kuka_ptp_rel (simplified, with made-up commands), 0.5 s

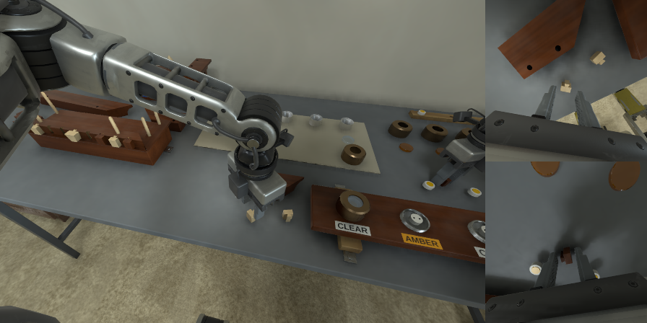R joints 88 45 -107 51 -79 75 -18, 553 -418 820, 0 0 -100, 38 -92 0, 31. L joints 100 22 -110 114 -88 72 45, 353 45 854, 0 0 -100, -71 -71 -1, 35. Torso joints 356. Base. Head 12 46. Camera 119 17 1230, 68 14 -72, 21 -98 0

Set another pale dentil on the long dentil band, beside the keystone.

R: PTP_REL {A1 2.96, A2 1.11, A3 0.92, A4 2.01, A5 -0.78, A6 3.30, A7 -10.28}
R: GRIP(37.3)
L: PTP_REL {A1 -3.55, A2 -0.13, A3 -2.89, A4 -0.02, A5 -4.93, A6 -2.65, A7 1.40}
